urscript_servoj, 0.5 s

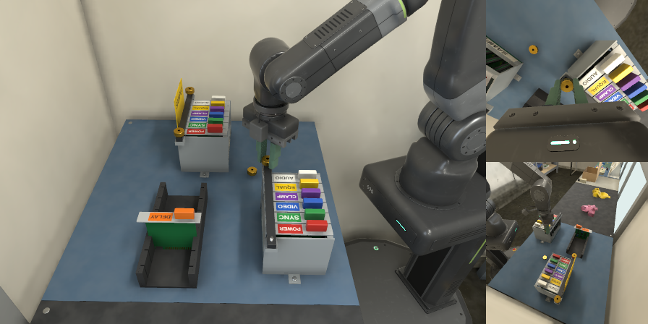R joints 4 26 99 0 55 148, 464 -91 144, 0 0 -100, -47 88 0, 23. Torso joints 427. Camera 713 471 650, -25 -72 -64, -95 32 1
servoj([0.0618, 0.4511, 1.7330, -0.0028, 0.9589, 2.5899])
rq_move(203)
set_torso([0.427])

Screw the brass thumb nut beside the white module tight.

servoj([0.0608, 0.4473, 1.7386, -0.0073, 0.9509, 2.9373])
rq_move(168)
